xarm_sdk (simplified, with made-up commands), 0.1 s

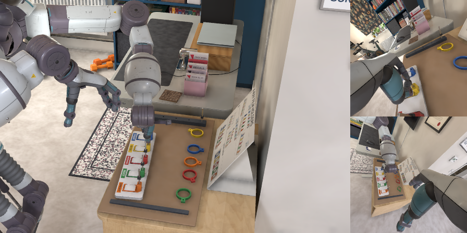R 476 -341 524, 0 0 -100, 72 70 0, 119, tips 21 -14 152, 30 130 154, 6 130 155. L 592 149 86, -1 12 -99, 13 -99 -12, 0, tips 24 -46 132, 28 -67 135, 9 -56 79. Camera 739 -1412 1230, -2 84 -55, 100 4 3
right.set_servo_cartesian([476.2, -341.4, 523.9, 180.0, -0.1, 134.3])
right.set_gripper_position(850)
right.move_thumb(21.3, -13.6, 151.9)
right.move_index(29.9, 129.6, 153.6)
right.move_middle(5.8, 130.3, 154.5)
left.set_servo_cartesian([592.2, 149.0, 85.8, -173.3, -0.3, 7.2])
left.set_gripper_position(0)
left.move_thumb(24.0, -46.3, 132.3)
left.move_index(27.7, -67.4, 134.8)
left.move_middle(8.9, -56.1, 78.8)

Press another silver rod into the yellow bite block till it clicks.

right.set_servo_cartesian([476.5, -341.3, 523.7, 180.0, -0.1, 134.3])
right.move_thumb(21.2, -13.5, 151.9)
right.move_index(30.0, 129.5, 153.6)
right.move_middle(5.7, 130.2, 154.5)
left.set_servo_cartesian([592.1, 149.0, 84.7, -173.2, -0.2, 7.3])
left.set_gripper_position(3)
left.move_thumb(23.8, -43.0, 132.4)
left.move_index(27.3, -70.1, 134.9)
left.move_middle(8.9, -56.2, 78.8)
